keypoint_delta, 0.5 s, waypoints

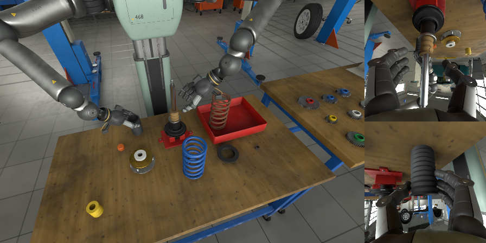R -259 603 596, 50 73 47, -68 0 73, 51, tips 0 -37 145, 23 27 146, 0 31 147, -23 27 146. L 5 456 559, -68 73 2, -2 0 -100, 71, tips 0 46 145, 23 -44 146, 0 -43 146, -23 -44 147. Base. Camera 686, -1 72 70, 100 2 0

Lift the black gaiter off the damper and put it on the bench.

R500501500490500509508501489t500501500m500500500 L489514499500499511499499488t500493500i500507500m500507500r500507500 B500500500
